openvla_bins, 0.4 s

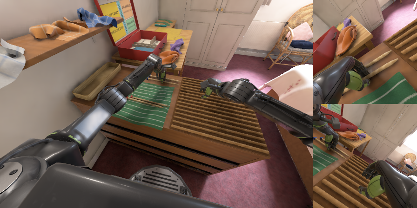R 253 -60 567, -12 40 91, 20 -89 42, 30, tips 15 24 124, 21 69 125, 4 69 125, -13 70 122, -27 72 109. L 46 -170 755, 6 65 76, -30 74 -61, 10, tips 15 -34 125, 21 -60 125, 4 -58 126, -13 -58 122, -27 -57 110. Base. Head 12 50. Camera 1175, 0 -64 -77

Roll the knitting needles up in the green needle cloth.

128 128 128 128 128 128 80 128 128 128 128 128 128 128 128 128 128 128 128 128 128 128 128 128 128 128 128 128 0 128 126 127 128 130 128 128 128 128 128 128 128 128 129 128 128 128 128 128 128
